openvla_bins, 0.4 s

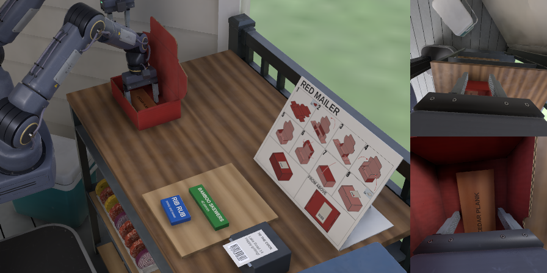R -217 -119 2022, 6 85 52, -87 30 -38, 89. L -308 -396 2086, 0 79 62, 88 -29 37, 48. Base. Camera 2043, 1 -78 -62

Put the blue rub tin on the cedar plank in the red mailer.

128 129 128 128 128 128 207 128 128 128 128 128 128 112 128 128 128
